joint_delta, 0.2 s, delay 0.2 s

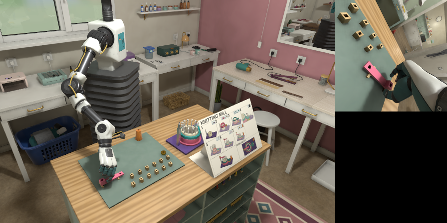R joints -15 53 71 11 -43 41, 278 -701 850, -24 -33 -91, 81 -59 0, 25, tips 15 19 125, 15 74 126, 7 43 74, -10 40 66, -22 39 60. Torso joints 446. Base. Camera 753 -1387 1672, -22 83 -51, 96 27 2

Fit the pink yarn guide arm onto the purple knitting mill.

R544458442470526469499t500500500i500500500m500500500r500500500l500500500 B500500500
